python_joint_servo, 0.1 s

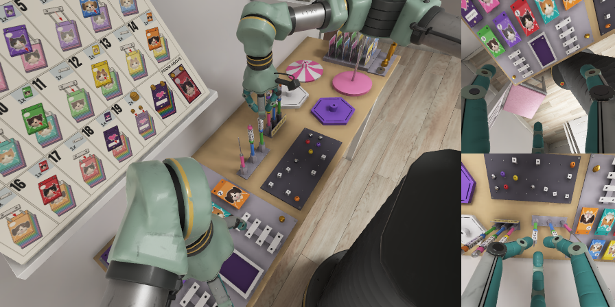R joints 92 24 -86 77 -129 118 131, 583 -134 207, 0 0 -100, 45 89 0, 21, tips 0 -18 147, 16 9 147, -16 9 146. L joints 109 56 -96 118 -114 114 -65, 421 270 257, 0 0 -100, 0 -100 0, 142, tips 0 82 147, 71 -41 147, -71 -41 147. Torso joints 343. Camera 282 303 699, 45 -42 -79, -79 -59 -14
right.servo_j([1.611, 0.416, -1.493, 1.340, -2.254, 2.052, 2.278])
right.gripper.move(0.021)
right.move_thumb(0.000, -0.018, 0.147)
right.move_index(0.016, 0.009, 0.147)
right.move_middle(-0.016, 0.009, 0.146)
left.servo_j([1.894, 0.969, -1.673, 2.059, -1.995, 1.996, -1.143])
left.gripper.move(0.142)
left.move_thumb(0.000, 0.082, 0.147)
left.move_index(0.071, -0.041, 0.147)
left.move_middle(-0.071, -0.041, 0.147)
torso.move(0.343)

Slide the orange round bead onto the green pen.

right.servo_j([1.616, 0.435, -1.465, 1.593, -2.248, 2.092, 2.390])
right.move_index(0.015, 0.009, 0.147)
